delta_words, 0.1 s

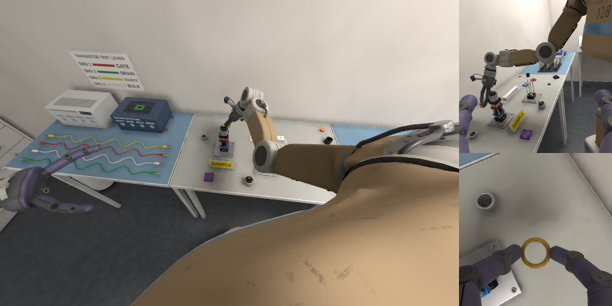R -7 555 578, -40 87 30, 60 0 80, 29, tips 0 -23 146, 0 23 146. L -317 314 159, 96 7 29, 28 12 -95, 126, tips 0 75 146, 0 -74 147. Base. Camera 646, 0 81 58, 100 0 0

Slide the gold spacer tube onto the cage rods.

R right 1 up 43 near 1 tipaway 0 close 15t500508497i500487496 L right 0 tipaway 0 B500500500
